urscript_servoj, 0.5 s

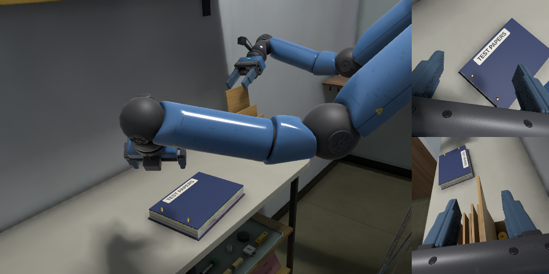R joints 16 36 67 65 -99 109, 664 -177 1016, 19 87 -45, 95 -28 -14, 56. L joints 27 39 65 45 -100 96, 664 339 976, 32 -61 -72, -91 -42 -5, 94. Torso joints 686. Base. Camera 265 911 1336, 40 -82 -41, -91 -42 -5
servoj([0.2803, 0.6352, 1.1667, 1.1265, -1.7278, 1.9095]) # right
rq_move(103) # right
servoj([0.4717, 0.6837, 1.1408, 0.7824, -1.7436, 1.6808]) # left
rq_move(0) # left
set_torso([0.686])
set_base([0.000, 0.000, 0.0000])

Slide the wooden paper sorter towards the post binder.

servoj([0.3683, 0.6220, 1.1947, 1.1369, -1.7999, 1.8973]) # right
servoj([0.4045, 0.6091, 1.2715, 0.7861, -1.7556, 1.7597]) # left
set_base([0.013, 0.033, 0.0176])
